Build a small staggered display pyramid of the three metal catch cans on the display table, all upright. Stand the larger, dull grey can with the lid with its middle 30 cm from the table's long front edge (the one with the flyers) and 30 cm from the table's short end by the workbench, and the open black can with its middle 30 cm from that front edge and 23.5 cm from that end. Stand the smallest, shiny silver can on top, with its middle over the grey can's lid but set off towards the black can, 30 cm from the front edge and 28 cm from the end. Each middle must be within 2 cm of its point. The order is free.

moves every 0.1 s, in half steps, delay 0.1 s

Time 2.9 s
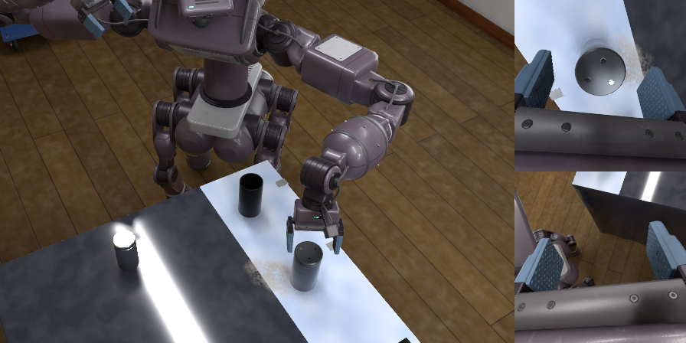C546 R418697563569557456446501416094e320719613 L543757436500593463400500501094e594719523

L493556505500502500500
L493580505
L496580501
L498554500
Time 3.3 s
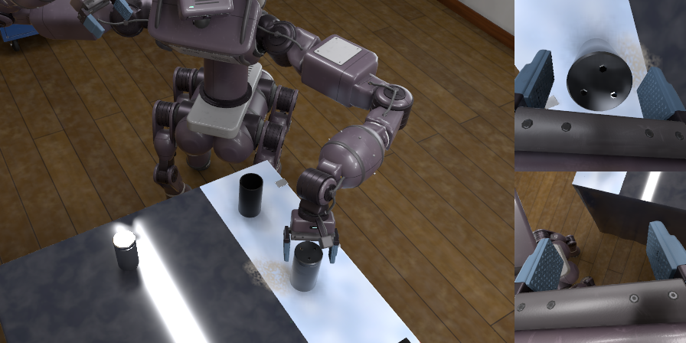C546 R418697563569557456446501416094e320719613 L542771437500593464400500501094e595723523

L500524500
hold
L500500500500500500460
L500500500500500500460
L500500500500500500460
hold
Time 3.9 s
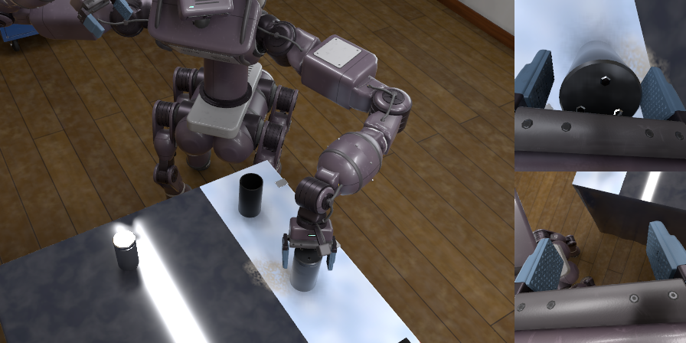C546 R418697563569557456446501416094e320719613 L542774437500593463400500501094e594725523

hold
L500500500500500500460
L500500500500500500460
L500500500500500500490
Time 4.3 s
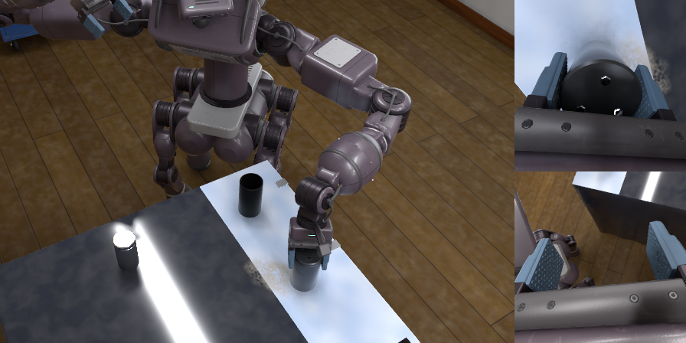C546 R418697563569557456446501416094e320719613 L542774437500593463400500501066e595725523

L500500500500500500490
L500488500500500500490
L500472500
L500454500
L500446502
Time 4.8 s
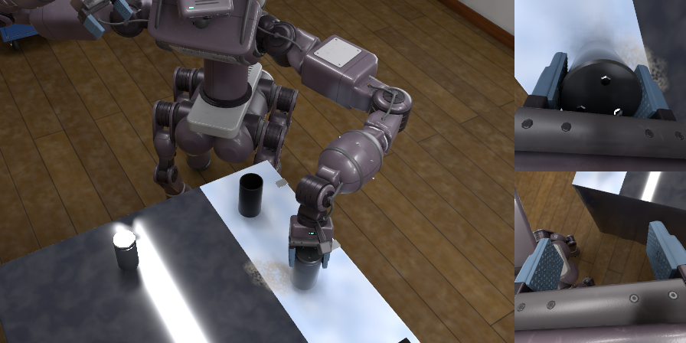C546 R418697563569557456446501416094e320719613 L542769437500593463400500501068e595723523

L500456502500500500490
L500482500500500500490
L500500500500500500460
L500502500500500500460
